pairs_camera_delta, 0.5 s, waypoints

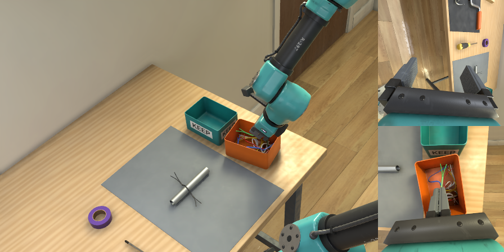R 197 17 1366, -32 42 85, 53 -66 53, 0. L 152 326 954, -56 55 62, -50 -82 28, 94. Camera 1879, -11 -71 -70

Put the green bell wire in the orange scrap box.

R: position x=+7 y=+24 z=+3 rotation rx=-9.0 ry=+12.7 rz=-5.6 | L: position x=+0 y=+0 z=+1
